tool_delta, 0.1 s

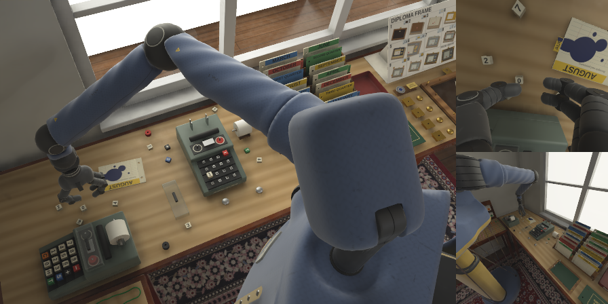R -463 1292 637, 1 100 0, 87 -1 50, 35, tips 0 -30 159, 15 28 160, -15 27 160. Base. Camera 1357, 3 84 54, 100 -3 0

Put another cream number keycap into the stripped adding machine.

R489476517501501501500t500500500i500500500m500500500 B500500500
